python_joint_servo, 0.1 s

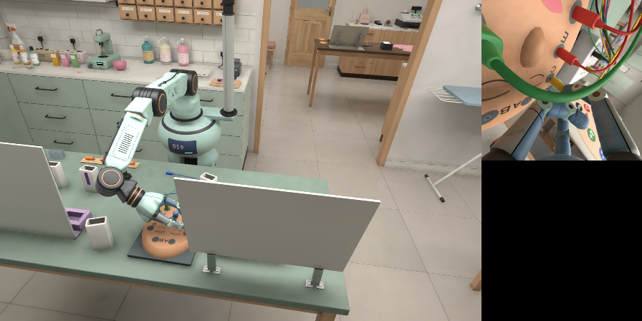R joints 2 70 40 59 77 -112, 677 182 76, 1 84 -55, 4 55 84, 16, tips 0 29 101, 6 7 144, -7 7 144. Torso joints 284. Base. Camera 1332 417 755, -84 -8 -54, -12 99 4
arm.servo_j([0.039, 1.220, 0.693, 1.035, 1.344, -1.952])
arm.gripper.move(0.016)
arm.move_thumb(0.000, 0.029, 0.101)
arm.move_index(0.006, 0.007, 0.144)
arm.move_middle(-0.007, 0.007, 0.144)
torso.move(0.284)
base.move(0.000, 0.000, 0.000)

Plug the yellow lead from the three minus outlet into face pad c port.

arm.servo_j([0.042, 1.243, 0.677, 1.031, 1.342, -1.956])
arm.gripper.move(0.003)
arm.move_index(-0.004, 0.001, 0.138)
arm.move_middle(0.002, 0.000, 0.138)
